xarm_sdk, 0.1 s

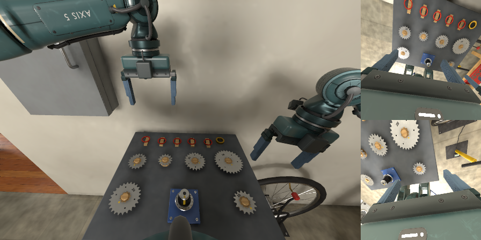R 335 -263 192, -2 17 -98, -10 -98 -17, 110. L 453 82 312, 0 0 -100, 0 -100 0, 110. Base. Head 0 35. Camera 117 0 480, 81 0 -58, 0 -100 0
right.set_servo_cartesian([334.8, -263.0, 191.8, -170.3, 2.4, -5.3])
right.set_gripper_position(850)
left.set_servo_cartesian([453.5, 81.5, 312.3, -180.0, -0.1, 0.0])
left.set_gripper_position(850)
base.move(0.0, 0.0, 0.0)
head.move(0.0, 35.5)

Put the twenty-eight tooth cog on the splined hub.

right.set_servo_cartesian([337.7, -256.9, 194.2, -173.5, 1.7, -2.9])
left.set_servo_cartesian([453.4, 81.2, 312.7, -180.0, -0.1, 0.0])
base.move(-0.1, 0.2, 0.0)
head.move(-0.1, 35.5)
